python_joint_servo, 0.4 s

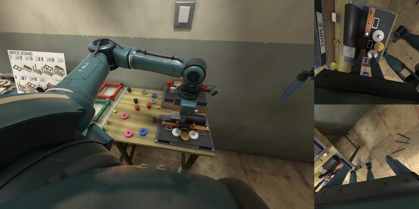R joints 106 31 -88 71 -80 104 -139, 546 -195 263, 0 0 -100, 0 -100 0, 110. L joints 97 39 -95 115 94 -87 11, 396 126 128, 1 1 -100, -90 -43 -1, 24. Torso joints 347. Base. Camera 96 48 479, 59 42 -69, 58 -81 0
right.servo_j([1.843, 0.543, -1.538, 1.242, -1.402, 1.809, -2.418])
right.gripper.move(0.110)
left.servo_j([1.687, 0.688, -1.657, 2.015, 1.638, -1.526, 0.197])
left.gripper.move(0.024)
torso.move(0.347)
base.move(0.000, 0.000, 0.000)

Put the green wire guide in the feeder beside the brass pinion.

right.servo_j([1.845, 0.542, -1.537, 1.241, -1.401, 1.811, -2.418])
left.servo_j([1.736, 1.039, -1.669, 2.283, 1.661, -1.551, 0.105])
left.gripper.move(0.026)
torso.move(0.346)
